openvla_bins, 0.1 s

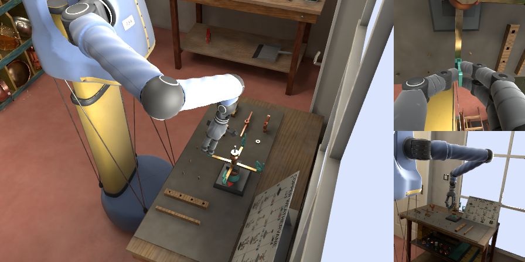R 59 74 1637, -22 67 71, -45 58 -68, 0, tips 0 -11 176, 15 9 178, -15 11 177. Base. Camera 1413, -3 -70 -72

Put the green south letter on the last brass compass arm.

128 128 128 128 128 128 0 128 120 133 128 135 132 128 134 131 128 128 128
